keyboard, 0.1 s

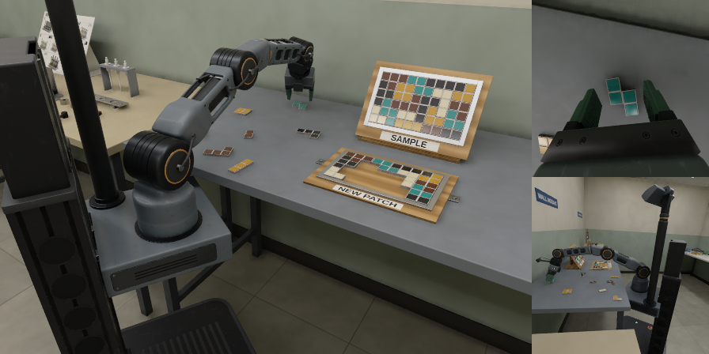R 117 456 1386, 8 90 42, 98 1 -21, 66. Base. Camera 500, 0 50 87, 100 1 0

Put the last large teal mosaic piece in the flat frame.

> f6
